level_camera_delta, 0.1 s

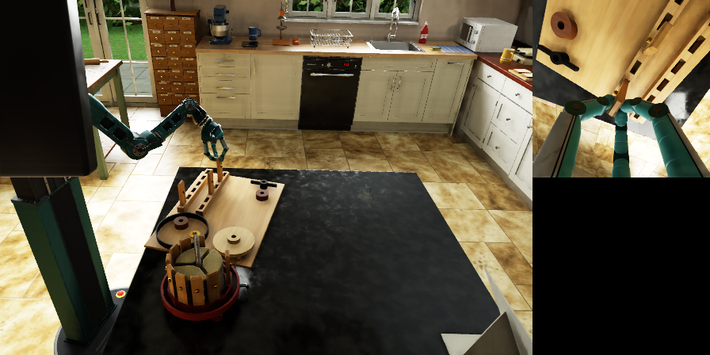R -196 804 1452, 16 99 -3, -96 16 24, 5, tips 0 -20 154, 6 3 149, -6 3 148. Base. Camera 952, 1 53 85, 100 -2 0

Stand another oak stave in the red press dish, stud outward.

R500477500500500499520t500534478i473484475m526485476 B500500500
